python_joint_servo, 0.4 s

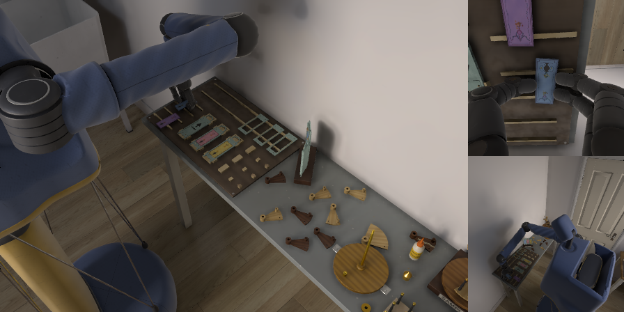R joints 86 -2 -112 93 -69 -6 95, 615 208 819, 1 -1 -100, 0 100 -1, 28, tips 0 -27 159, 15 24 160, -15 24 161. Torso joints 794. Base. Camera 58 -1063 2033, 34 56 -75, 82 -57 -5
arm.servo_j([1.493, -0.032, -1.962, 1.626, -1.199, -0.111, 1.658])
arm.gripper.move(0.028)
arm.move_thumb(0.000, -0.027, 0.159)
arm.move_index(0.015, 0.024, 0.160)
arm.move_middle(-0.015, 0.024, 0.161)
torso.move(0.794)
base.move(0.000, 0.000, 0.000)

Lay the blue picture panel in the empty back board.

arm.servo_j([1.508, -0.013, -1.952, 1.659, -1.209, -0.108, 1.662])
arm.gripper.move(0.013)
arm.move_thumb(0.000, -0.023, 0.158)
arm.move_index(0.015, 0.022, 0.159)
arm.move_middle(-0.015, 0.021, 0.160)
